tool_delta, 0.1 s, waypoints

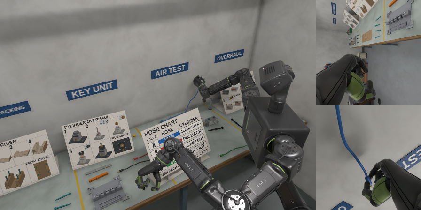R 328 733 1595, 50 -24 83, -86 0 51, 1, tips 20 37 106, 18 60 106, 6 46 63, -10 43 56, -22 42 51. L -77 754 543, -6 81 -58, 98 -7 -20, 12, tips 17 -28 106, 17 -66 107, 6 -44 74, -10 -40 66, -21 -39 60. Base. Camera 1055, -2 52 85, 100 5 0

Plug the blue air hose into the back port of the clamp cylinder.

R391522492494485502499t500521484i504482488m500500500r500500500l501499501 L501500501500500500501t500500500i500500500m500500500r500500500l500500500 B500500500
